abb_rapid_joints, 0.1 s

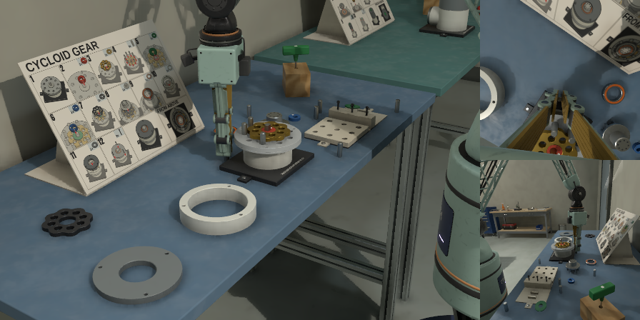R joints 0 30 124 0 27 -2, 638 -4 43, 0 0 -100, 3 -100 0, 10. Torso joints 31. Base. Camera 363 1304 653, 16 -88 -44, -99 -17 -2
MoveAbsJ [0.3,29.5,124.1,-0.2,26.5,-1.6], vmax, fine, tool0;
g_MoveTo 10.4;
Set_torso [31.4];
Set_base [0.0,0.0,0.0];

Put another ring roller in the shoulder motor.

MoveAbsJ [0.3,28.9,124.0,-0.2,27.2,-1.6], vmax, fine, tool0;
g_MoveTo 0.0;
Set_base [-0.1,-0.1,0.0];
